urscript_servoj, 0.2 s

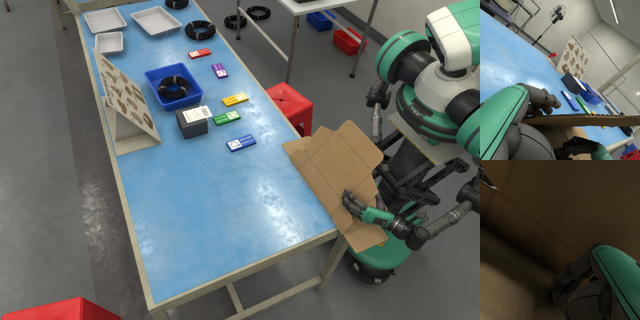R joints -8 17 -47 123 -68 -53 69, 407 -24 761, 62 0 -78, 78 0 62, 0, tips 16 51 120, 22 57 127, 4 57 125, -13 51 122, -28 52 109. L joints -5 12 13 112 102 -73 4, 398 126 860, -21 -98 -7, -97 21 -7, 93, tips 15 7 124, 21 -101 125, 4 -101 125, -13 -103 122, -27 -102 103. Torso joints 198. Base. Camera 1055 564 1794, -26 -59 -76, -92 39 1
servoj([-0.1461, 0.2997, -0.8154, 2.1391, -1.1849, -0.9276, 1.2024]) # right
rq_move(255) # right
set_thumb([0.016, 0.051, 0.120]) # right
set_index([0.022, 0.057, 0.127]) # right
set_middle([0.004, 0.057, 0.125]) # right
set_ring([-0.013, 0.051, 0.122]) # right
set_little([-0.028, 0.052, 0.109]) # right
servoj([-0.0860, 0.2152, 0.2261, 1.9474, 1.7728, -1.2721, 0.0665]) # left
rq_move(8) # left
set_thumb([0.015, 0.007, 0.124]) # left
set_index([0.021, -0.101, 0.125]) # left
set_middle([0.004, -0.101, 0.125]) # left
set_ring([-0.013, -0.103, 0.122]) # left
set_little([-0.027, -0.102, 0.103]) # left
set_torso([0.198])
set_base([0.000, 0.000, 0.0000])

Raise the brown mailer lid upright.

servoj([-0.1398, 0.2988, -0.8095, 2.1187, -1.1747, -0.9232, 1.2064]) # right
rq_move(254) # right
set_thumb([0.015, 0.045, 0.123]) # right
set_index([0.021, 0.049, 0.124]) # right
set_middle([0.004, 0.056, 0.124]) # right
set_ring([-0.012, 0.050, 0.121]) # right
set_little([-0.027, 0.053, 0.109]) # right
servoj([-0.1692, 0.2092, 0.2191, 1.9224, 1.8735, -1.2758, -0.1341]) # left
set_ring([-0.013, -0.100, 0.122]) # left
set_little([-0.027, -0.098, 0.105]) # left
set_torso([0.197])
set_base([0.000, 0.000, 0.0001])
